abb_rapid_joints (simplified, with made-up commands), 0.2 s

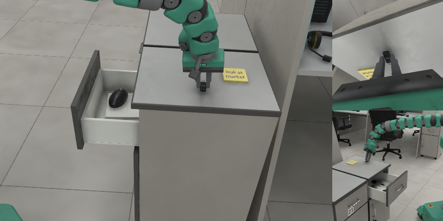R joints 15 32 7 2 18 22 -76, 791 -273 718, 30 13 -95, -65 76 -10, 17. Torso joints 320. Camera 116 -801 1263, 56 56 -61, 73 -68 4
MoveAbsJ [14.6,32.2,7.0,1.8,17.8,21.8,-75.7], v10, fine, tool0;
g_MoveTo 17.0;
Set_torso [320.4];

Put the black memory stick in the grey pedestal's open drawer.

MoveAbsJ [11.2,29.1,8.9,6.0,16.3,19.2,-77.5], v200, fine, tool0;
g_MoveTo 0.0;
